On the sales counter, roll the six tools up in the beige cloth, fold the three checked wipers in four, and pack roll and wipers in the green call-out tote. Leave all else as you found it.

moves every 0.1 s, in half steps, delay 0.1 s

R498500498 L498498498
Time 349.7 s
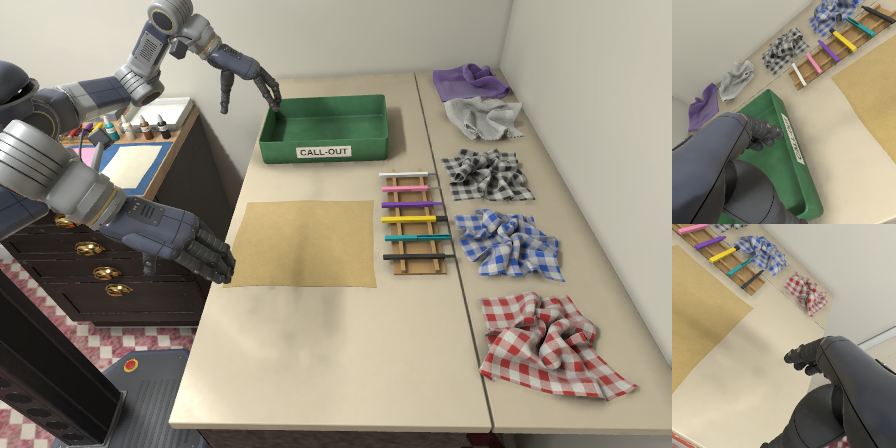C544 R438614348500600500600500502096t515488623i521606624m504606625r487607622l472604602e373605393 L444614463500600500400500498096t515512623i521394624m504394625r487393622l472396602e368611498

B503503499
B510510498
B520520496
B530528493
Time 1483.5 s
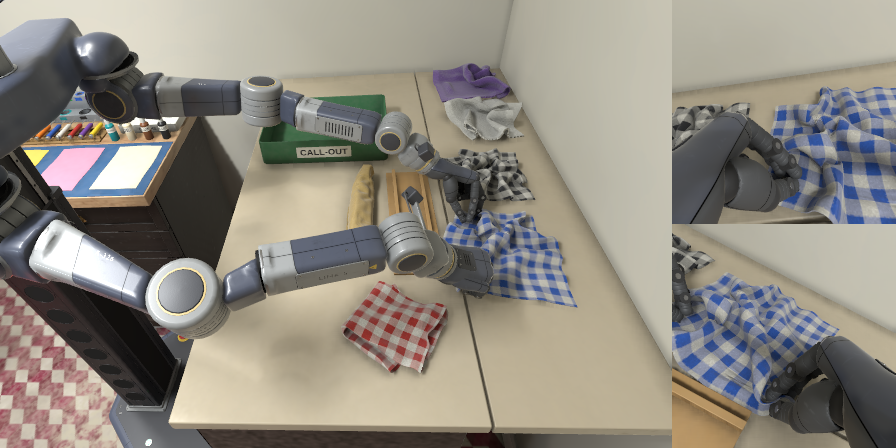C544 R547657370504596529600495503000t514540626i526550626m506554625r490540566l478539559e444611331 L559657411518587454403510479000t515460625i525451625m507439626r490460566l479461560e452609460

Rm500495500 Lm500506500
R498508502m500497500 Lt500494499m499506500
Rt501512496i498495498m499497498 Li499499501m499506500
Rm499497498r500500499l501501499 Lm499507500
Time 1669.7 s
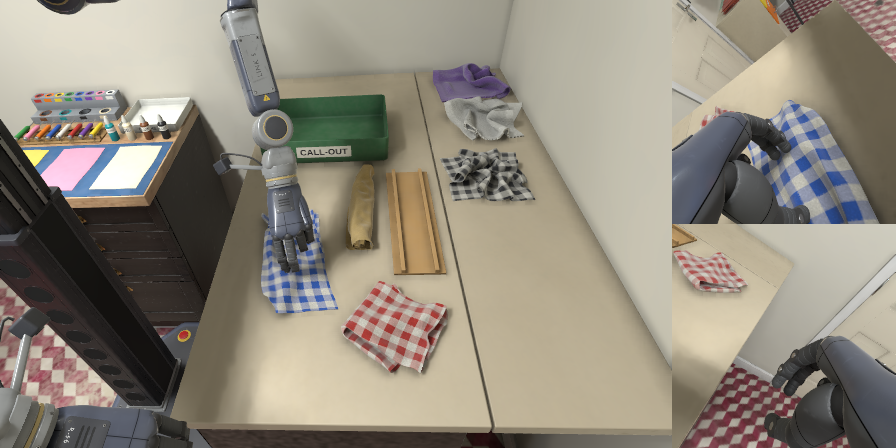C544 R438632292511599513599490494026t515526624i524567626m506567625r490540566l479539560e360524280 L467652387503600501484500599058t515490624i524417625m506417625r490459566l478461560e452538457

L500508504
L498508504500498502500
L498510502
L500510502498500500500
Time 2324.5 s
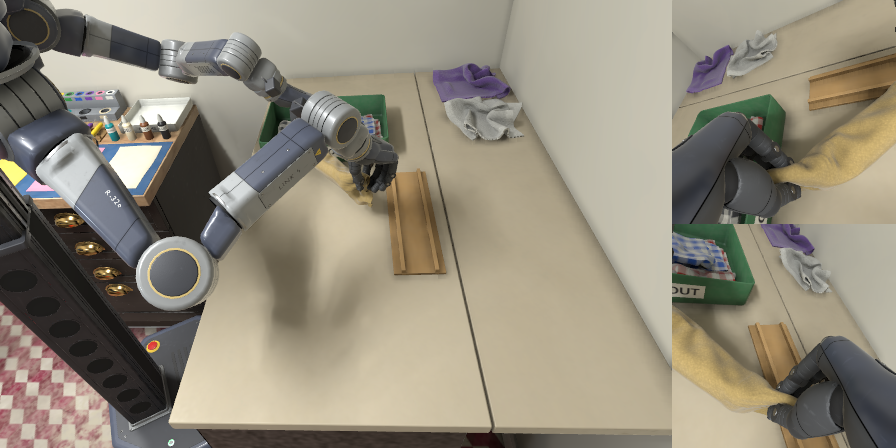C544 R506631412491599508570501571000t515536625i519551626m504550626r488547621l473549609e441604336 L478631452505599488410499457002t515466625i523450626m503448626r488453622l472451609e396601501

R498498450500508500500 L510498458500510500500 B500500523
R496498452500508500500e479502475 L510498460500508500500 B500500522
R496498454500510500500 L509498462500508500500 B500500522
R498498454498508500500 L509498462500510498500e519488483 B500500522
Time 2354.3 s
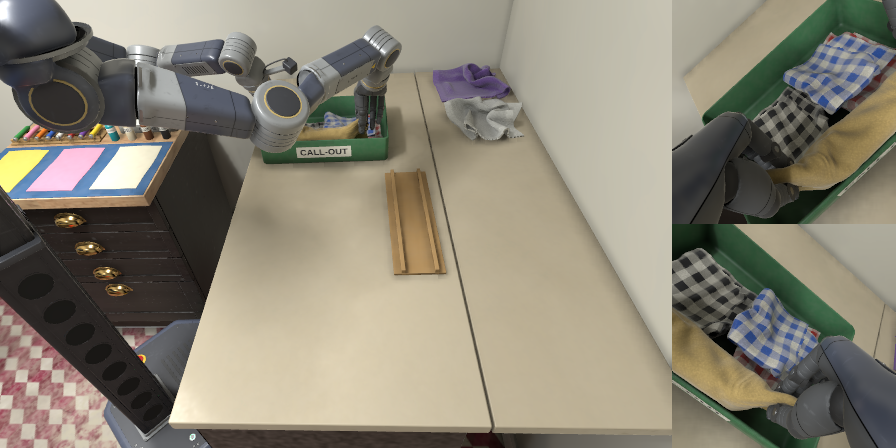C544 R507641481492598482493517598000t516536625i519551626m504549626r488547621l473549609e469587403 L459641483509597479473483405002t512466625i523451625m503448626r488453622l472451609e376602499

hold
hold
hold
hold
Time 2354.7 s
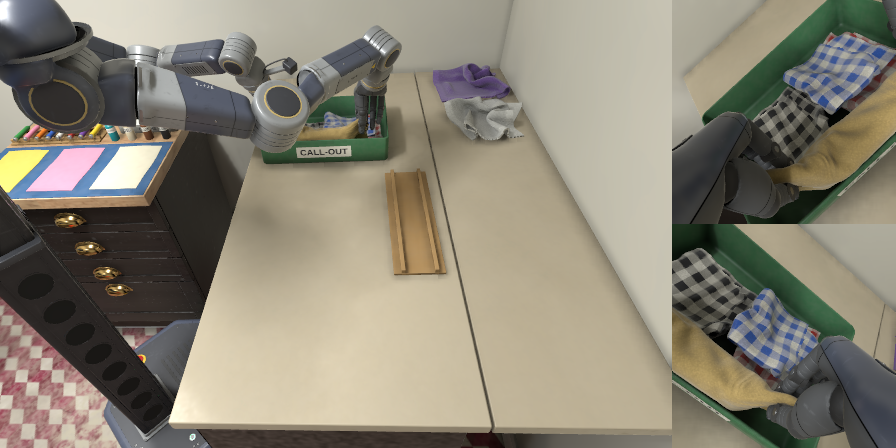C544 R507641481492598482493517598000t516536625i519551626m504549626r488547621l473549609e469587403 L459641483509597479473483405002t512466625i523451625m503448626r488453622l472451609e376602499

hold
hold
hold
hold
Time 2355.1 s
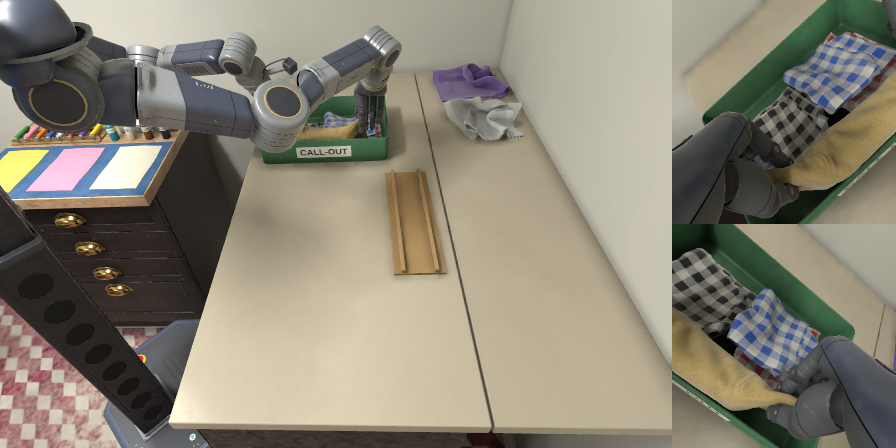C544 R507641481492598482493517598000t516536625i519551626m504549626r488547621l473549609e469587403 L459641483509597479473483405002t512466625i523451625m503448626r488453622l472451609e376602499

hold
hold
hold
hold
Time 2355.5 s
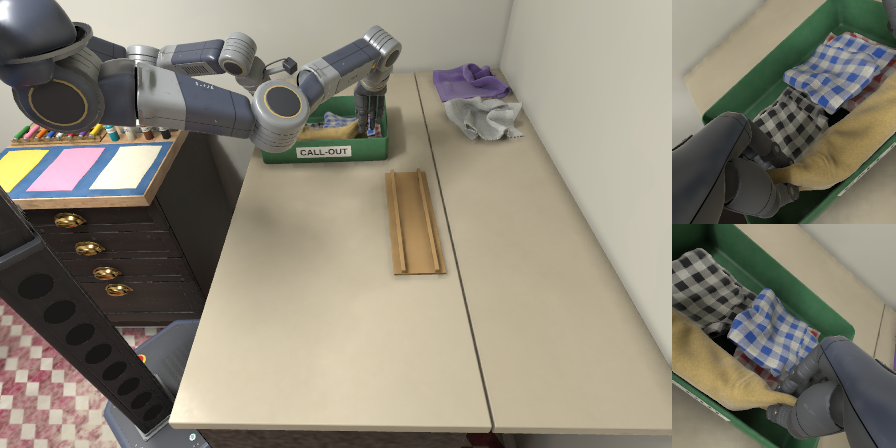C544 R507641481492598482493517598000t516536625i519551626m504549626r488547621l473549609e469587403 L459641483509597479473483405002t512466625i523451625m503448626r488453622l472451609e376602499

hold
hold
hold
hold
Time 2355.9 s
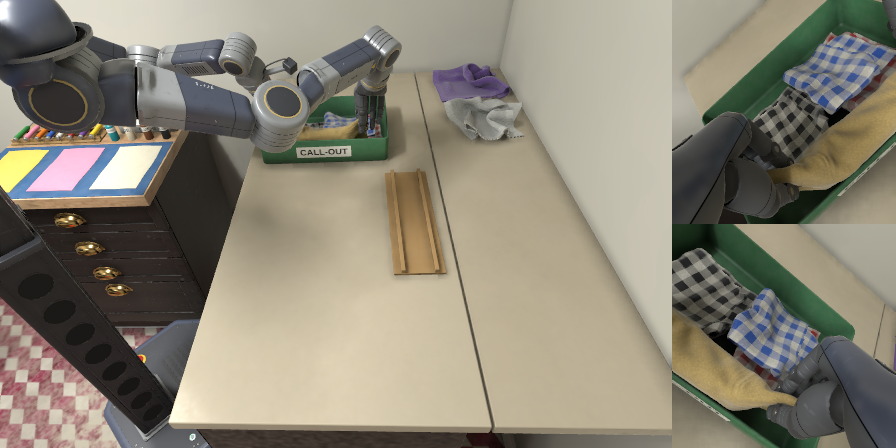C544 R507641481492598482493517598000t516536625i519551626m504549626r488547621l473549609e469587403 L459641483509597479473483405002t512466625i523451625m503448626r488453622l472451609e376602499

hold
R496498500 L496500500
R496502500 L498504500
R496504500 L498506500
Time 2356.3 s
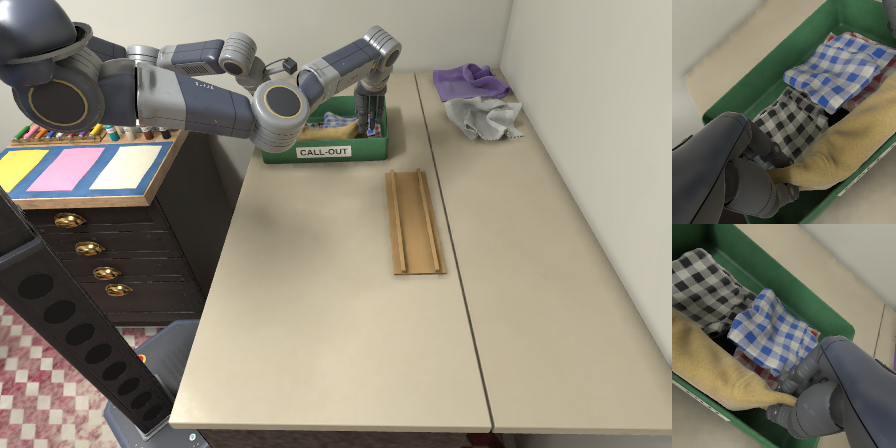C544 R507641481492598482493517598000t516536625i519551626m504549626r488547621l473549609e469587403 L459641483509597479473483405002t512466625i523451625m503448626r488453622l472451609e376602499

R496506500 L496506500502502500500
R496506500498502500500 L496506502
R496506500 L498506502
R498506500500500500500 L498508502
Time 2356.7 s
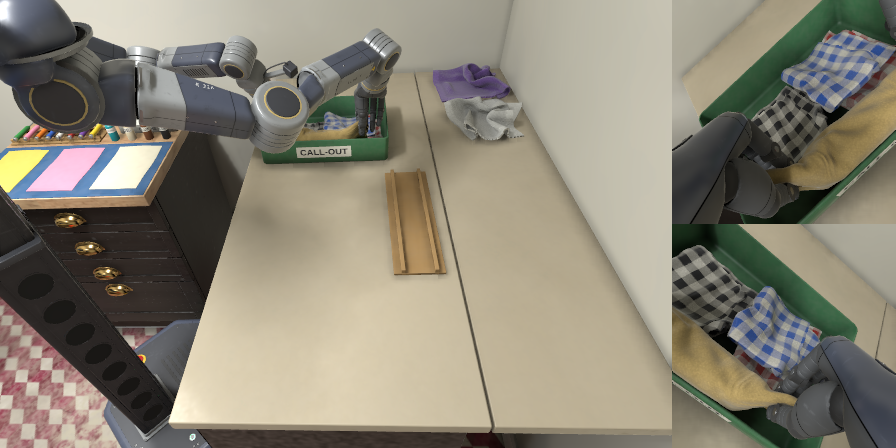C544 R507643481492598482494518598000t516536625i519551626m504549626r488547621l473549609e468588404 L459643484508598480472483405002t512466625i523451625m503448626r488453622l472451609e375603499

R498508500 L496508500
R496508500 L496508500
R496506500 L498506502
R496506500 L498506502
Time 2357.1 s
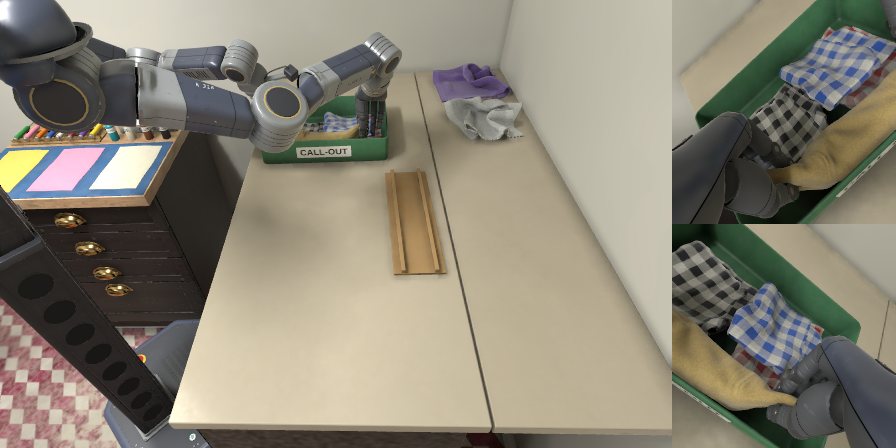C544 R507644481492598482493518598000t516536625i519551626m504549626r488547621l473549609e468588405 L459645484508598480472483405002t512466625i523451625m503448626r488453622l472451609e375604499

R496506502 L498506502
R496504502 L496506502
R496504502 L496504502
R496504502 L496504502
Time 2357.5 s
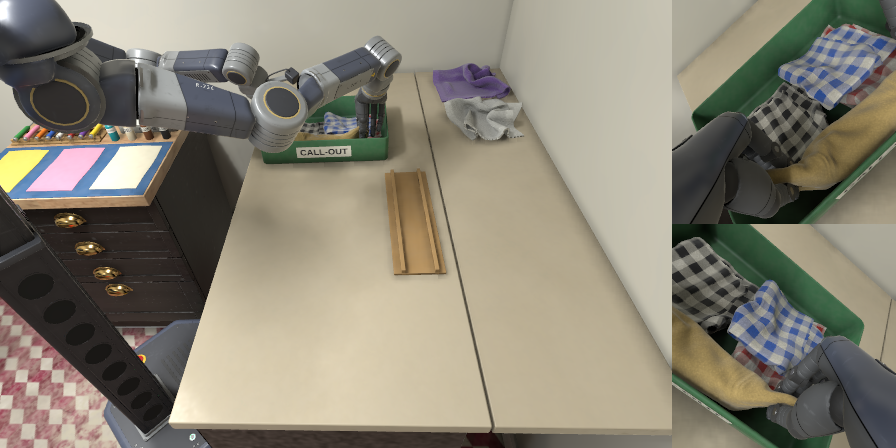C544 R507646482492598482493518598000t516536625i519551626m504549626r488547621l473549609e467589406 L459647484508598480472483405002t512466625i523451625m503448626r488453622l472451609e374604498

R498504502 L496504502
R498502500 L498504502498498500500
R496502500 L498504502
R496504502498500500500 L496504502
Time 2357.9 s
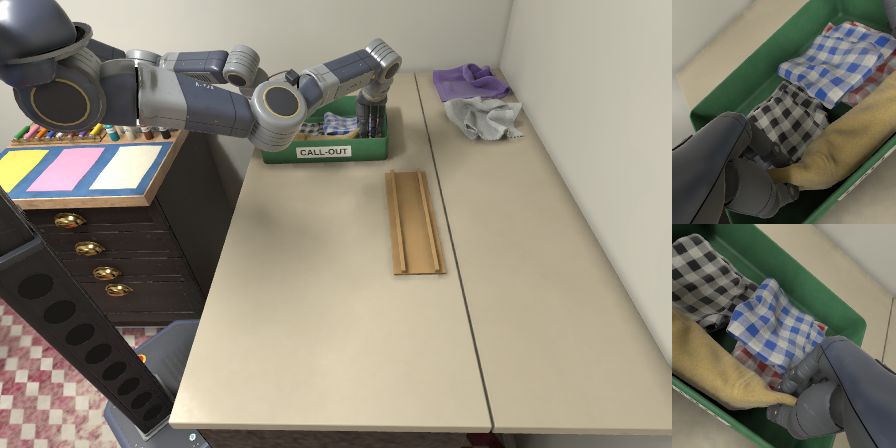C544 R508648482492598482493518598000t516536625i519551626m504549626r488547621l473549609e467589407 L459648485508598480473483405002t512466625i523451625m503448626r488453622l472451609e374605498

R496504502 L496506502
R496502502 L496506502
R496504502 L496504502500500502500
R496504500 L496502502
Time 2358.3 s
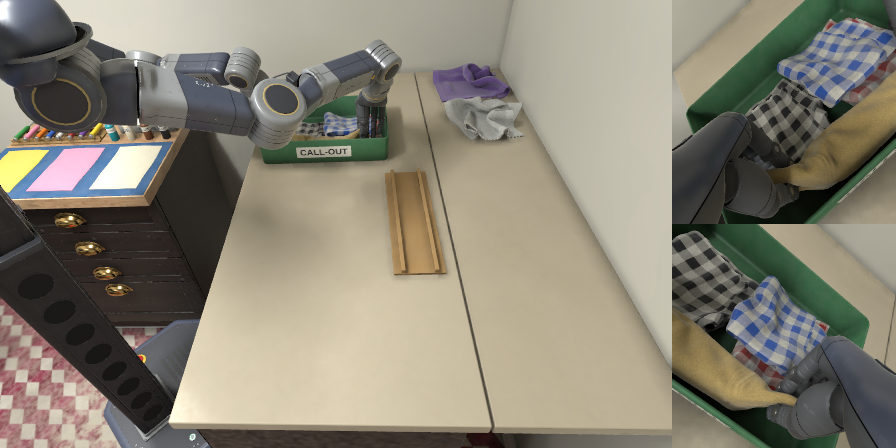C544 R508649483492598481493518598000t516536625i519551626m504549626r488547621l473549609e467589408 L459649485508598479473482405002t512466625i523451625m503448626r488453622l472451609e374605498

R496504500 L498502502
R496504502 L498506502
R496502502 L496506502
R496502502 L496504504
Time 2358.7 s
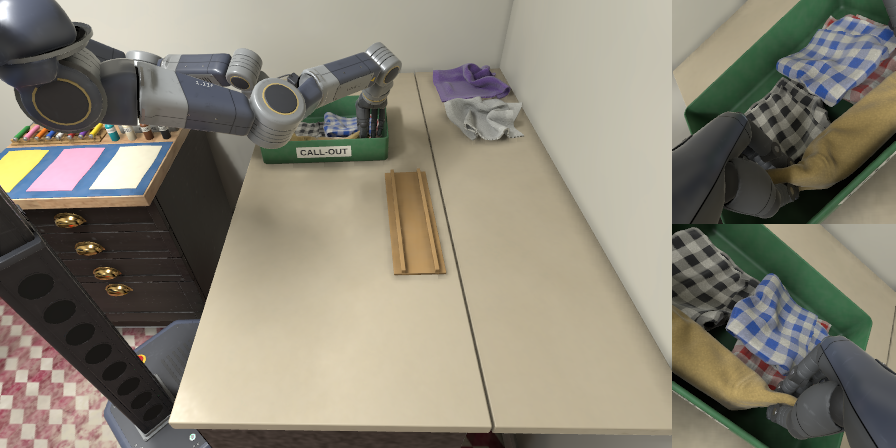C544 R508650483492598481493518598000t516536625i519551626m504549626r488547621l473549609e466589409 L459650485507598480473482405002t512466625i523451625m503448626r488453622l472451609e374605498

R498502502 L496504504498498500500
R496504502498500500500 L496504502
R496502502 L498502502500500500500
R496502500 L498502502
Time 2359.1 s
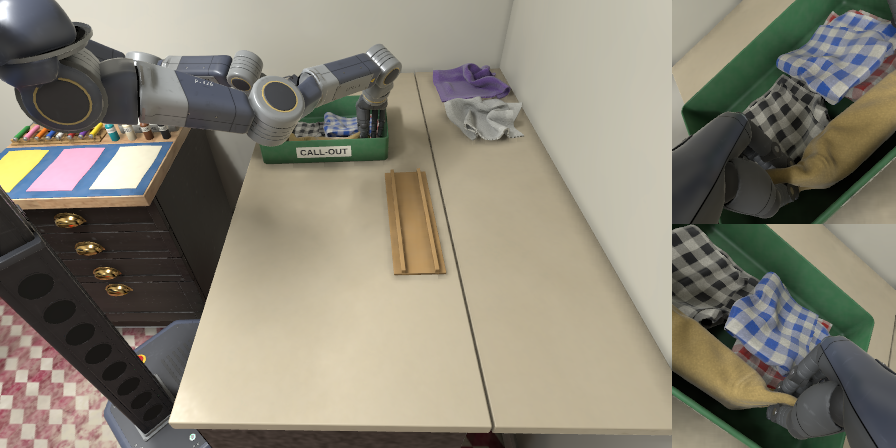C544 R508652484492598481493519598000t516536625i519551626m504549626r488547621l473549609e466589411 L459652486507597479474481405002t512466625i523451625m503448626r488453622l472451609e373606498

R496500500 L496502500
R496500500 L496502500
hold
hold
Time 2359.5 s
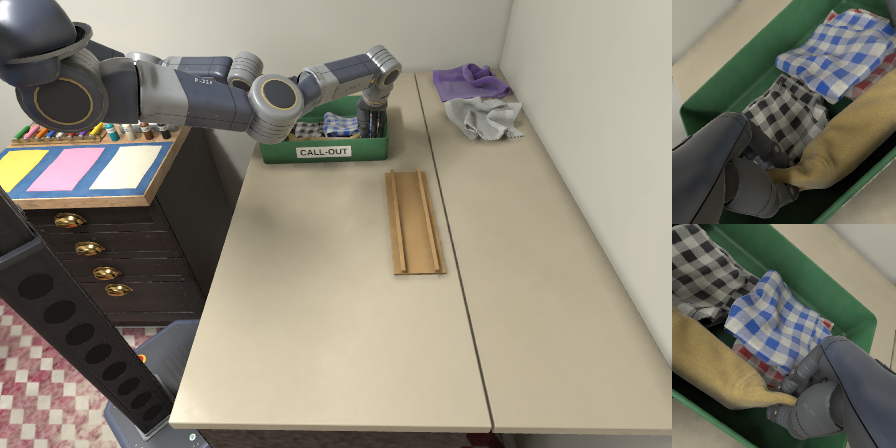C544 R508652484492598480493519598000t516536625i519551626m504549626r488547621l473549609e465588412 L459652486507597479474482405002t512466625i523451625m503448626r488453622l472451609e373606498

R496498498
hold
hold
hold
hold
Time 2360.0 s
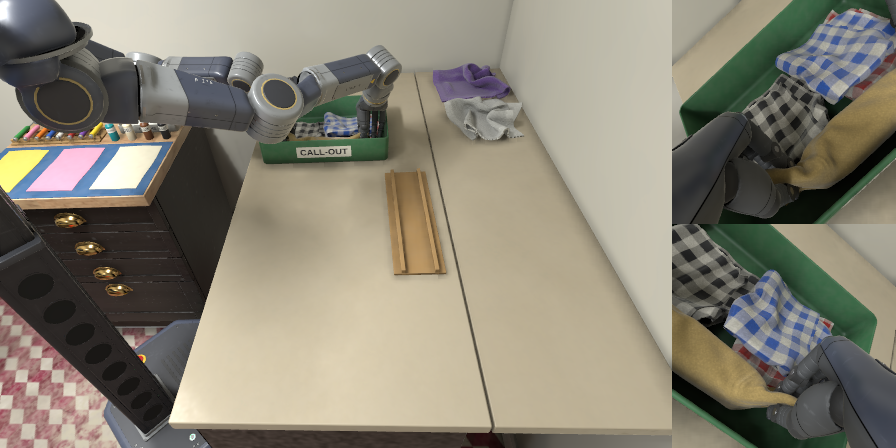C544 R508652484492598480493519598000t516536625i519551626m504549626r488547621l473549609e465588412 L459652486507597479474482405002t512466625i523451625m503448626r488453622l472451609e373606498

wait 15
Rt502527489i500486495m500495497r499502501l499501500 Lt505471489i497512495m501507496r500498500l500499501
R494498498t500512495i501498499m500505499r499509501l498509501 Lt504486495i498498500m501498498r500492500l499493501
R494498498500498498500t499496499i502512501m500515501r499521502l499515501 L496500500t503502499i499486501m501488500r499482500l499483501
Rt499489499i502513499m500520501r500515500l500519500 Lt503509499i499484500m501488499r500481500l500479500
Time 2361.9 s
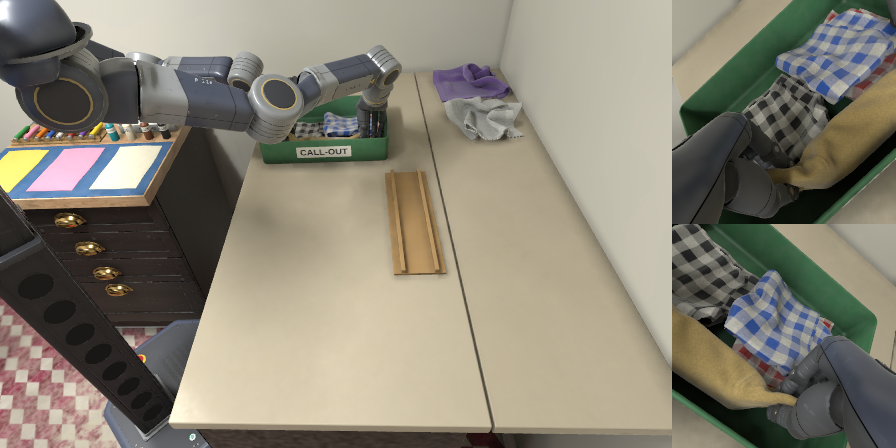C544 R508653484492598480493519598001t515536625i519551626m504552625r487551622l471554610e465589411 L459652486507597479474482405003t512466625i522449626m503445626r488449622l471447610e373606498

R496500498t500487500i501518499m500516500r501509499 L496500500500498502500t503512499i499483499m501486499l501486499
Rt500490500i501512499m500507499r501506499l501507499 Lt501509500i499488498m500491499r501493500l501493499
R494498498t500497500i500506500l501503500 L498500498498500500500t500503500i499495499m500492500
R496498498 Lr500499500l501499500
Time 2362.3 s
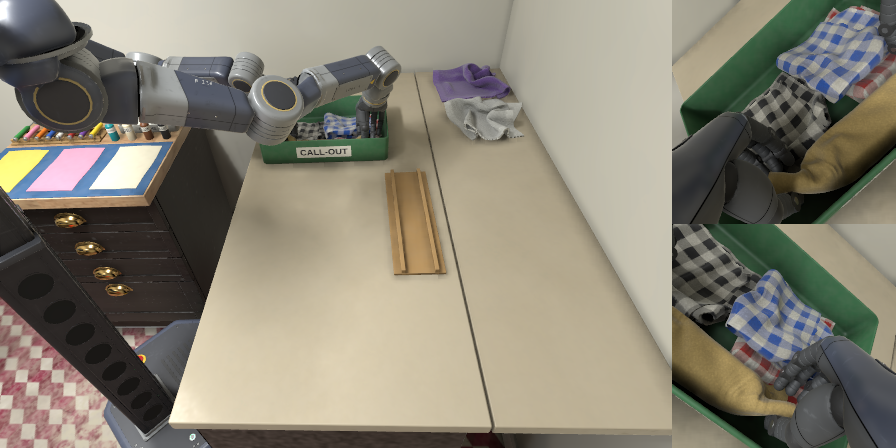C544 R508653484493598480493519598029t515525624i521569625m504569625r488566622l472570609e465589411 L459653486507598479475481405029t516475624i521431625m504432624r488432622l472430609e374606497

Ri500499500 L496500500i500501501m500497501
hold
R494498498 Lm500500501
hold
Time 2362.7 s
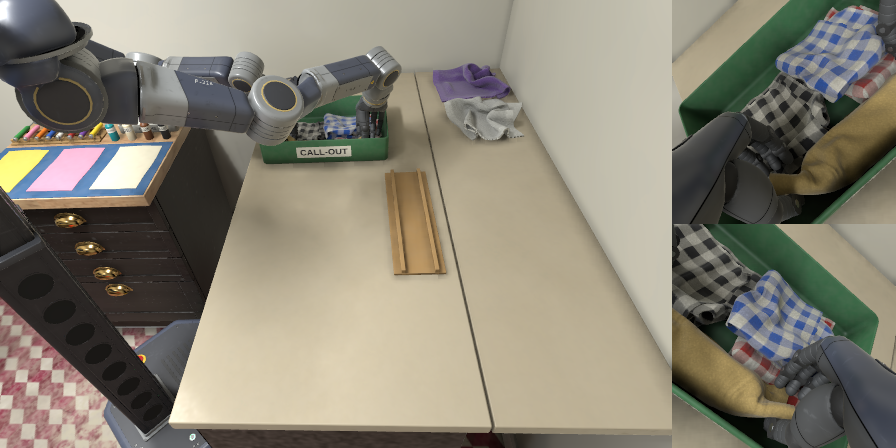C544 R508653484493598480493519598029t515525624i521568625m504569625r488569622l473571610e465589411 L459653486507597478474481405030t515475624i521431625m504429625r488431622l473429609e374606498

Lm500501501
Lm500501501
hold
Lm499501500
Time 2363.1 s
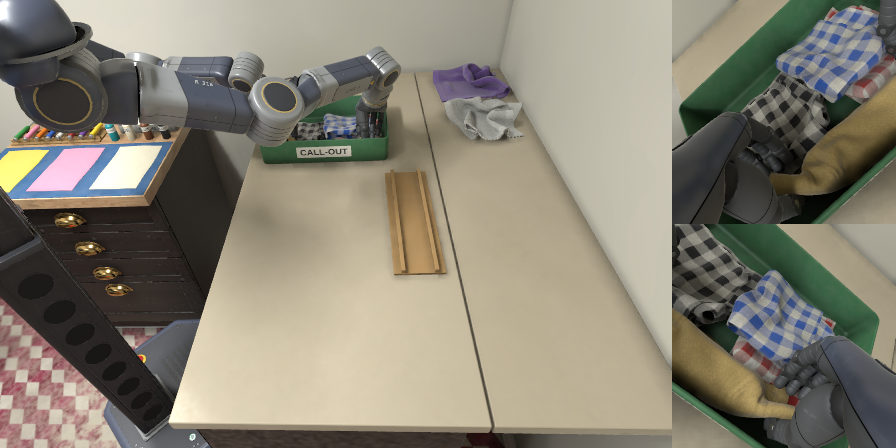C544 R508653483493598480493519598029t515525624i521568625m504569625r488569622l473571610e465589411 L459653486507597478474481405029t515475624i521432626m504431626r488431622l473429609e374606498

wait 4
Rt500499500i500501500m500501500r500501500l500501500 Lt500501500i500499499r500499500l500499500
Rt500498500i500503500m500502500r500503500l500503500 Lt500502500i500497499m501497500r500497500l500498500
R496496500 Li500497500
hold
R496494500 L498498498m500498501
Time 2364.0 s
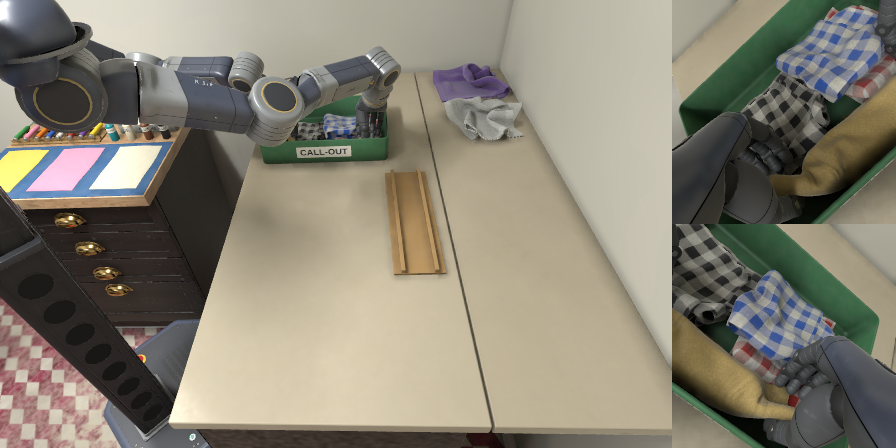C544 R508653483493598480493519598032t515523624i521570625m504570625r488571622l473573610e465589411 L459653486507597478474481405032t515477624i521430625m504430625r488429622l473427609e374606498

R496492498 L498496498
R496492498 L496494500
R496492498 L496492500502500498500
R496492498 L498492500
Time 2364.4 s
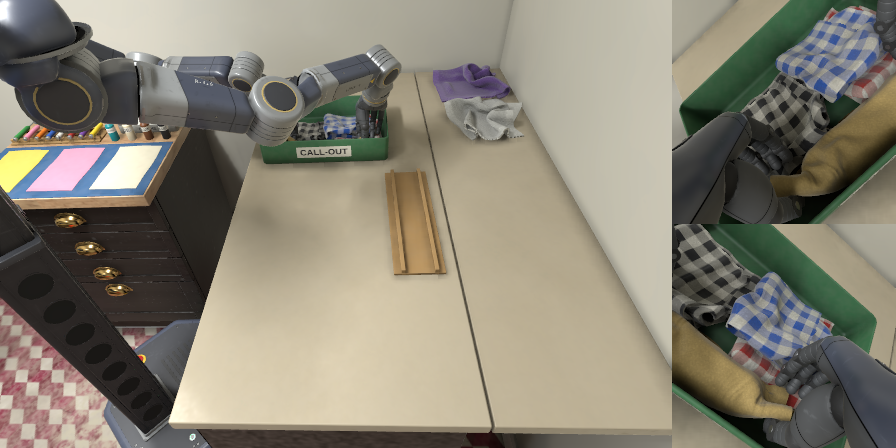C544 R508652483493598480493519598033t515523624i521571625m504571625r488572622l473574610e466589411 L459652486507597478474481405034t515477624i521429625m504428626r488428622l473427609e374606498

R496492498 L498494498500500500500m500501499e504490504
R496492498 L498492498
R498492498 L496492500
R496494498 L496494500
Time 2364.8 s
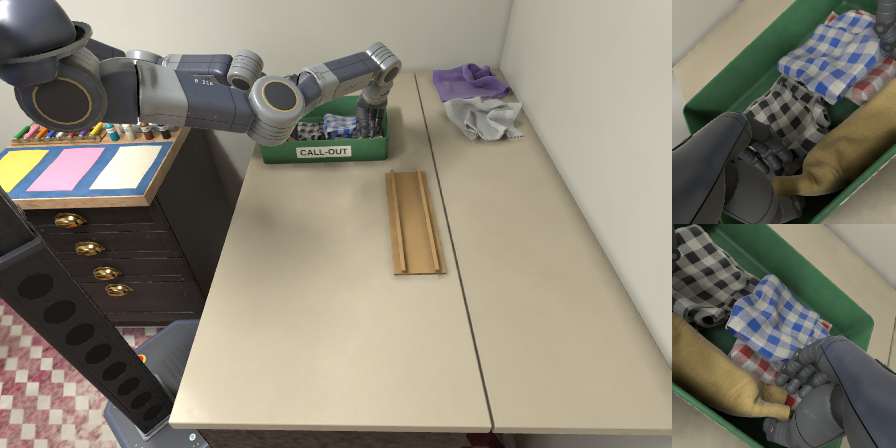C544 R508650483493598480493519598033t515523624i521571625m504571625r488572622l473574610e466588410 L459651486507598479474481405033t515477624i521429625m504429625r488428622l473427609e374604498

R496492498 L496494500
R496492498 L496492500
R496492500 L498492500
R496492498 L498494500
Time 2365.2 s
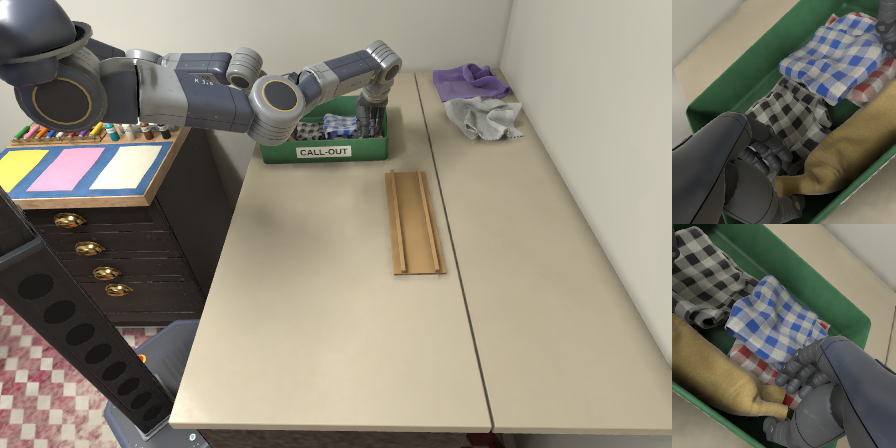C544 R508649483493598480493519598033t515523624i521571625m504571625r488572622l473574610e466588410 L459649486507598479474481405033t515477624i521429625m504429625r488428622l473427609e374604498

R496492498 L496494498
R496492498 L496492498
R494490498 L496492498
R494490498e502492496 L498492498
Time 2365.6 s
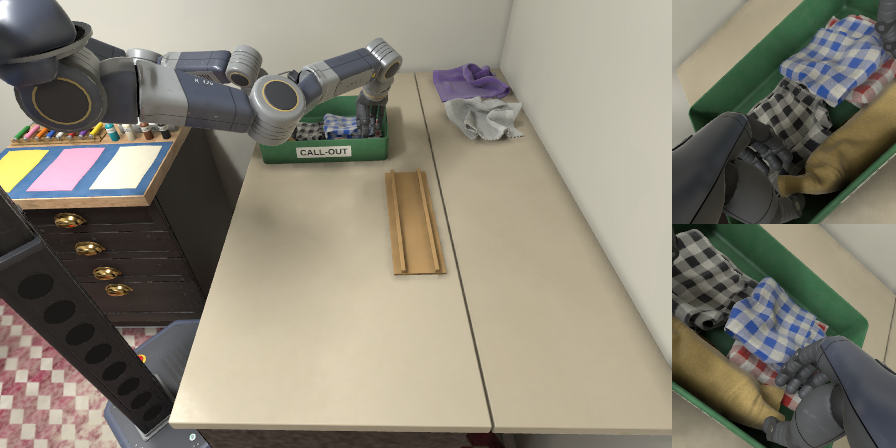C544 R508648483493598480493519598033t515523624i521571625m504571625r488572622l473574610e466588409 L459648485507598479474481405033t515477624i521429625m504429625r488428622l473427609e374604498

R494490498 L498490500
R496488498 L496490500
R496488498 L496490498
R496488498 L496488498
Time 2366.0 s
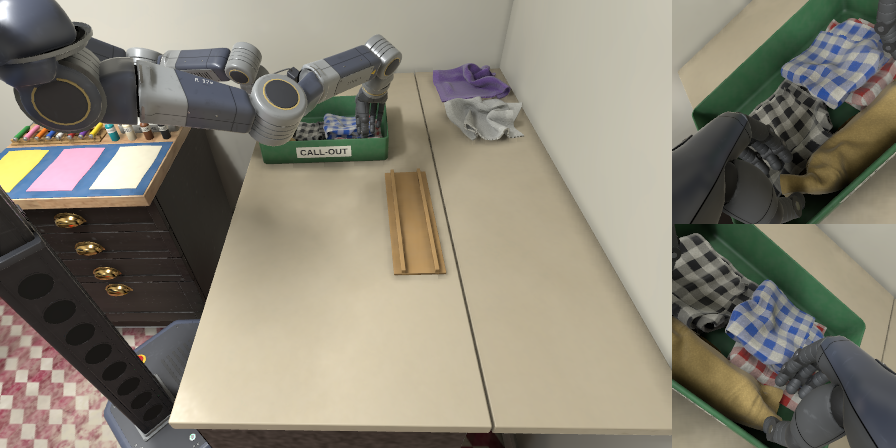C544 R508646483493598480493519598033t515523624i521571625m504571625r488572622l473574610e467587408 L459647485507598479474481405033t515477624i521429625m504429625r488428622l473427609e375603499

R496490498 L498488498
R496490498 L498490500
R496490498 L496492498
R496488498 L496490498
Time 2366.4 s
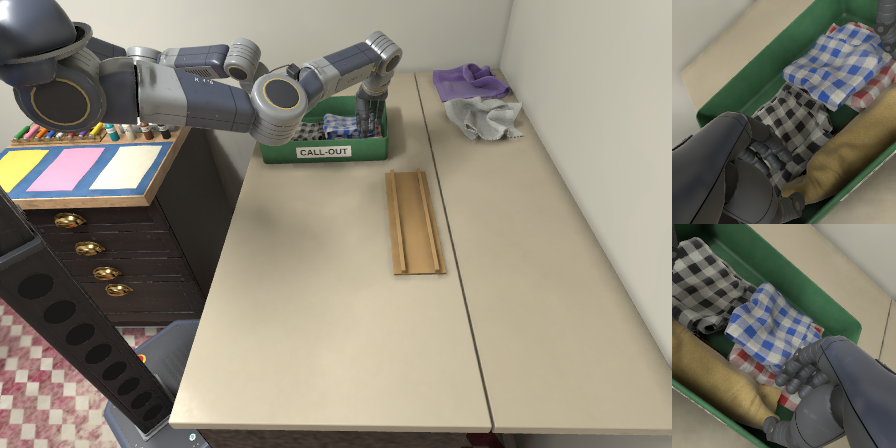C544 R508644482493598480493519598033t515523624i521571625m504571625r488572622l473574610e468586407 L459645485507598479474481405033t515477624i521429625m504429625r488428622l473427609e375603499

R496488498 L496490500
R494488498 L496490500
R494488498 L496488498
R496488496502500500500 L498486498
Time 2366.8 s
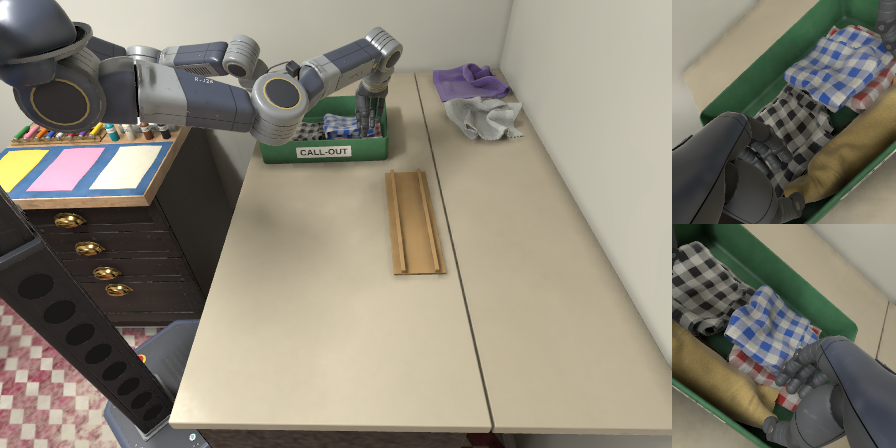C544 R508642482493598480493519598033t515523624i521571625m504571625r488572622l473574610e468586407 L458643485507598479474481405033t515477624i521429625m504429625r488428622l473427609e376602499

R496488496 L498488498
R496488498 L496488498
R496486498 L496488498502500498500
R496486498 L496488498
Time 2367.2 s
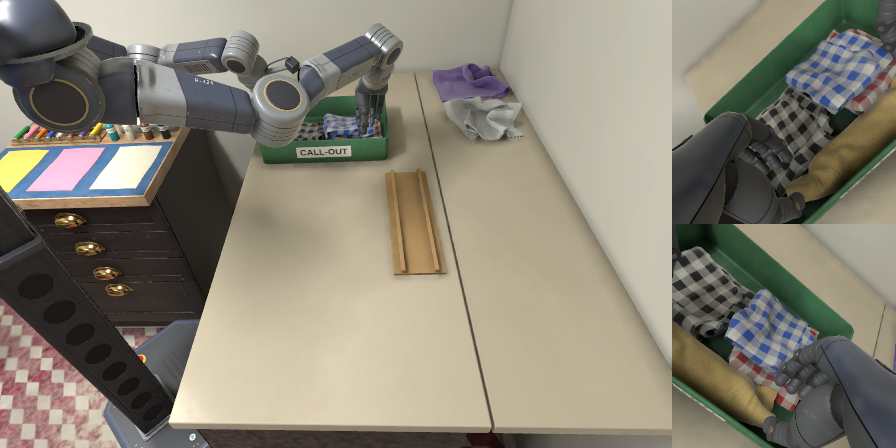C544 R508640482493598481493518598033t515523624i521571625m504571625r488572622l473574610e469586405 L459640484507598479474481405033t515477624i521429625m504429625r488428622l473427609e376601499

R496486498 L496488498
R496486498502500500500 L498486498
R496488496 L498488498
R496490496 L496490498502500500500
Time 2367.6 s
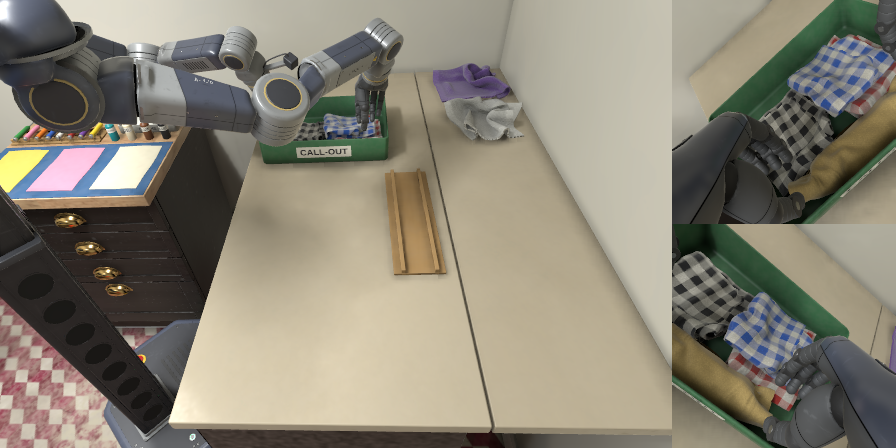C544 R508637481493598482493518598033t515523624i521571625m504571625r488572622l473574610e469585404 L459638484508598480474482405033t515477624i521429625m504429625r488428622l473427609e377601499

R496490498 L496492500
R496492500 L496494500
hold
hold
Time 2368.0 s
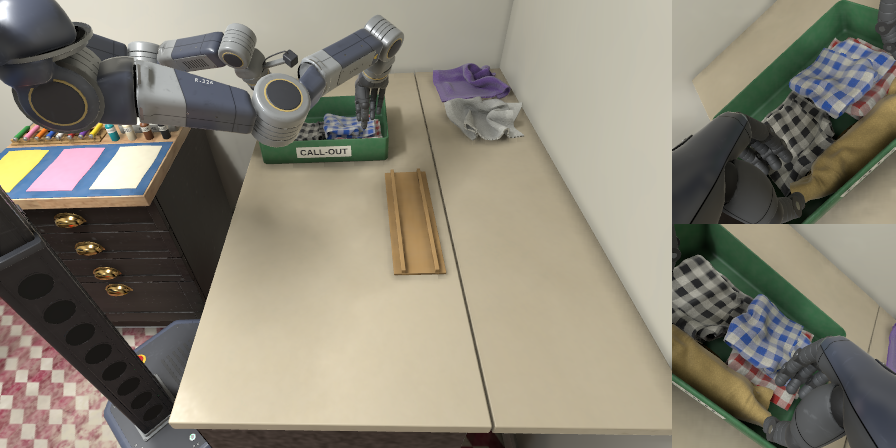C544 R508636481492598482493517598033t515523624i521571625m504571625r488572622l473574610e469585404 L458636483507598481474483405033t515477624i521429625m504429625r488428622l473427609e377600499

Rt500499500m500501500 L498498500t500502500i500499500m500499500r500499500l500498500
R496494498t500491500i500509500m500509500r500509500l500509500 L498494498t500510500i500491500m500490500r500491500l500490500
R494490496502502498500t500482500i500517500m500517500r500514500l500517499 L496490498t500518500i500482500m500482500r500483500l500485500
R494486492504504498500t500483500i500517500m500517500r500514500l500516499 L494486496502500498500r500484500l500487500
R494484488r500511500 L492482494504502498500
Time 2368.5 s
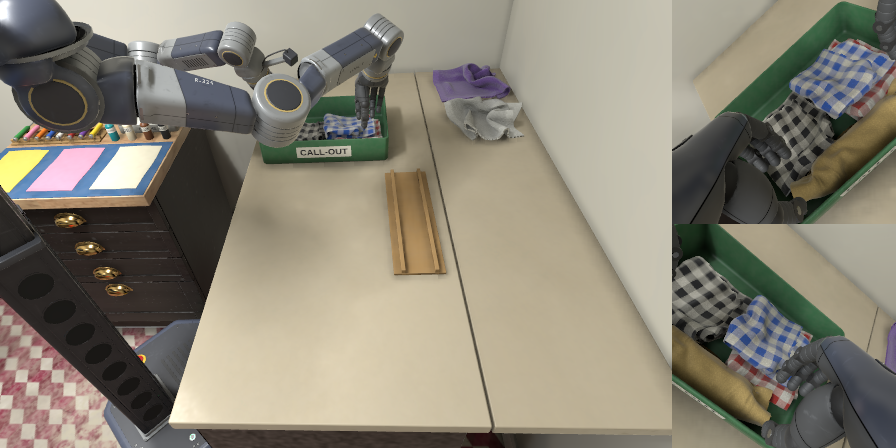C544 R508635481493598483493517598048t515516625i521579625m504579625r488579622l472582610e470585402 L459635483507598481474483405050t515485624i521421626m504420625r488420622l472418610e378600499

R495478486504504500500m500504500 L492478492t500504500l501498500e506486506
R495476486504504500500 L492476492504502500500l500497499
R495476484504504500500e505496478 L492476492504504498500
R495476482506504500500e507496476 L490476490504504498500
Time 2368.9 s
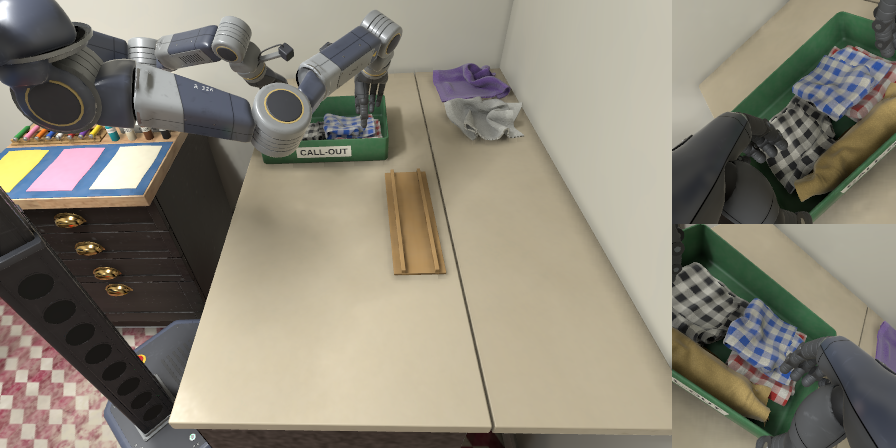C544 R507630478493599486496513599070t515504624i521589625m504589625r488590622l472591609e471586395 L457630481508598484472487405070t515496624i521411625m504411625r488411622l473410609e379597500

R495478478506504500500 L488478490506504498500
R493482474506506500500 L487482485506504498500
R491484468506508500500 L485484483506506498500
R491488462506510500500 L483488479506508498500
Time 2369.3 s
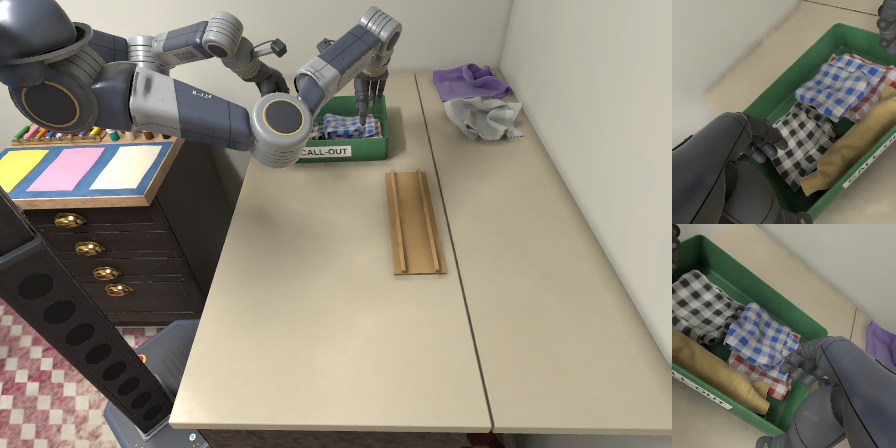C544 R507626473492599491500509600070t515504624i521589625m504589625r488590622l472591609e471587389 L456626479509599487470490405070t515496624i521411625m504411625r488411622l472408608e379597500

R492490458506512500500 L481492477506508498500
R490492456508512500500 L479494477508508498500
R488492453508510500500 L479494477508508498500
R488494453508510500500 L481494477506510498500
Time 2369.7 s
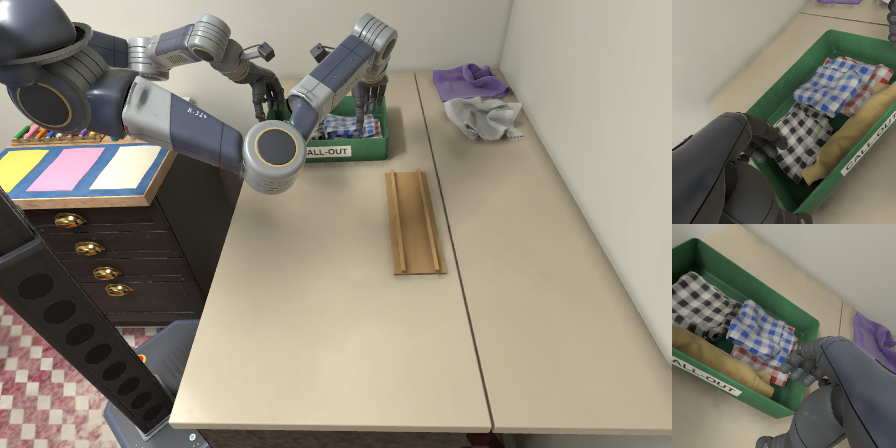C544 R505624463492600498510503599070t515504624i521589625m504589625r488590622l472591609e467594375 L452624474510599493463497407070t515496624i521411625m504411625r488411622l472408608e379598499

R490494454508512498500 L481492479506510498500
R490494454508512498500e478518453 L479494479508508498500
R488492453506512500500 L479494477508508496500
R486494453506512500500 L481494477506508496500
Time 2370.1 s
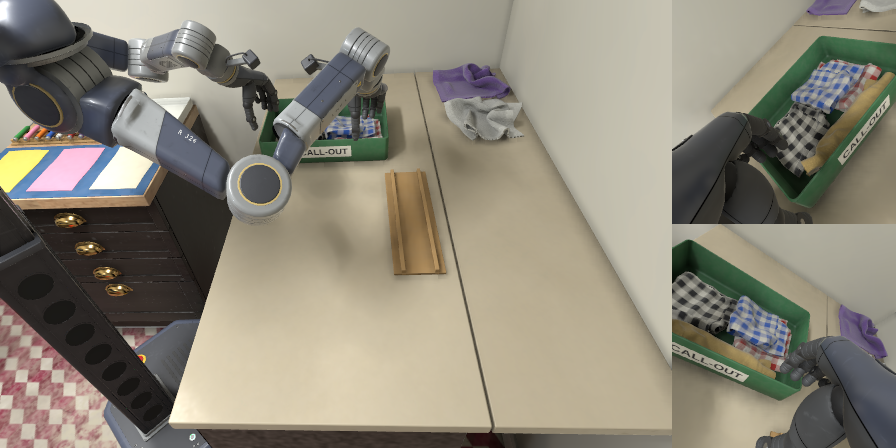C544 R504623454493600504517497598070t515504624i521589625m504589625r488590622l472591609e463598366 L449623470511599497457502410070t515496624i521411625m504411625r488411622l472408608e379598499

R486494453508510498500 L481494479506508498500
R488492451508510498500 L483494479508510498500e504494500
R488492451506512498500 L483494479508510496500e504492502
R486494453506512498500 L483494479506508496500
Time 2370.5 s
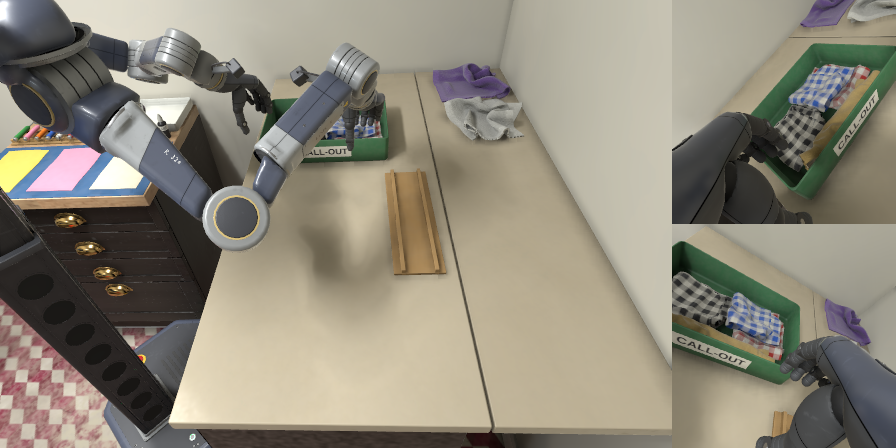C544 R502622444494599511526491596070t515504624i521589625m504589625r488590622l472591609e455603357 L445622465513599502451508413070t515496624i521411625m504411625r488411622l472408608e379598499

R484494453506512498500 L483492481506508496500
R486494451508512498500 L483492481508510496500
R486494451508510496500 L483494479508510496500
R484494453506510496500 L483494479506508496500
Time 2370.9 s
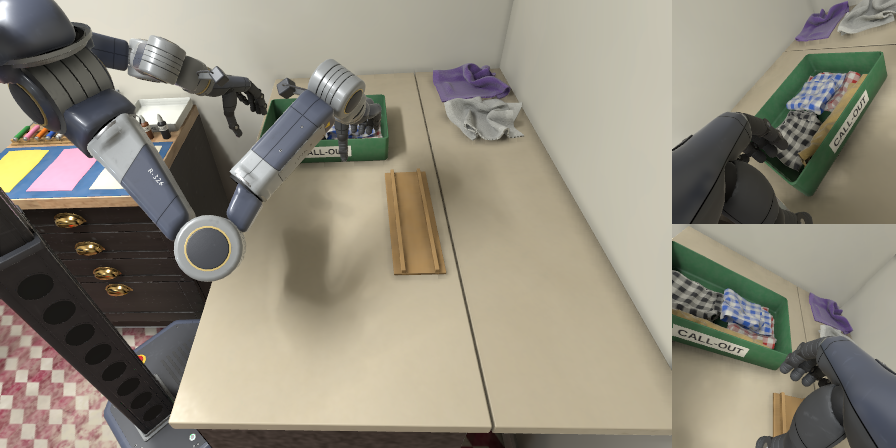C544 R499621433497598517535485592070t515504624i521589625m504589625r488590622l472591609e446609350 L442621461516598507446515417070t515496624i521411625m504411625r488411622l472408608e380598498

R486494457506510498500e463514479 L485496481504508498500
R487494463504508498500 L487496485504506498500
R491496476502506498500 L490496492504504498500e506488502
R493498484502504500500 L494496496502504498500e506484506
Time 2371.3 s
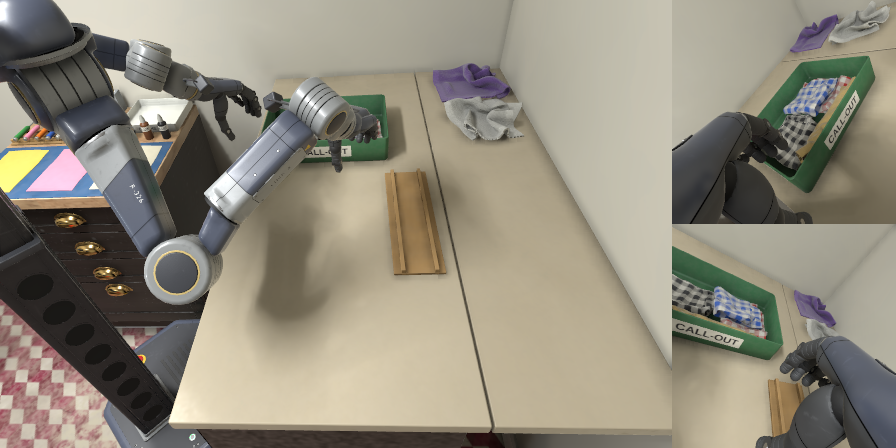C544 R497620424501598522541480589070t515504624i521589625m504589625r488590622l472591609e437613346 L439620457519598510441519421070t515496624i521411625m504411625r488411622l472408608e380598497

L496498498e504490504
hold
hold
hold
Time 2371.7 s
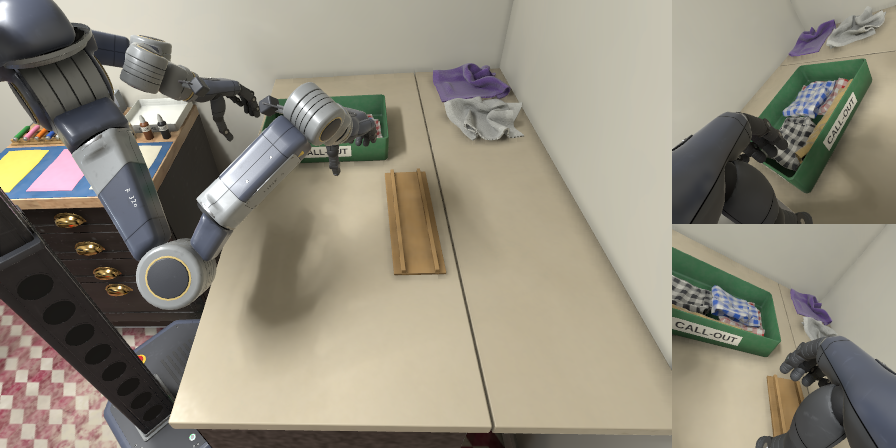C544 R497620422501597523543479588070t515504624i521589625m504589625r488590622l472591609e434614345 L439619456520597510440520423070t515496624i521411625m504411625r488411622l472408608e381596498

hold
hold
hold
hold
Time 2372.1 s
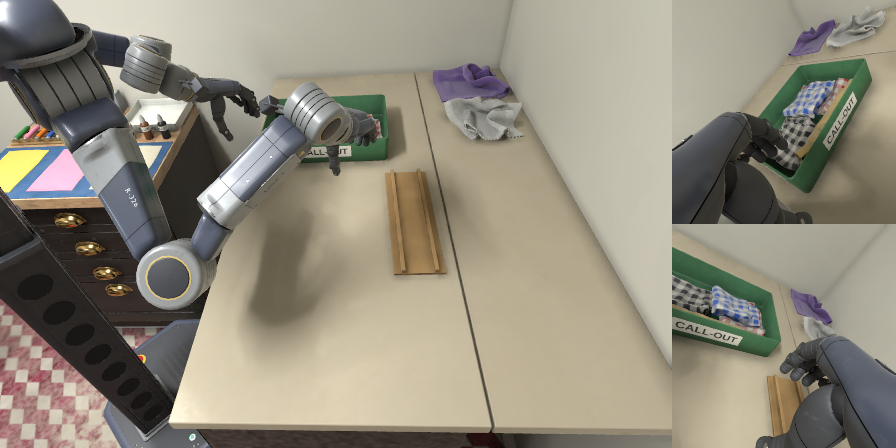C544 R497620422501597523543479588070t515504624i521589625m504589625r488590622l472591609e435614345 L439619456520598510440520423070t515496624i521411625m504411625r488411622l472408608e381596498

hold
hold
hold
hold
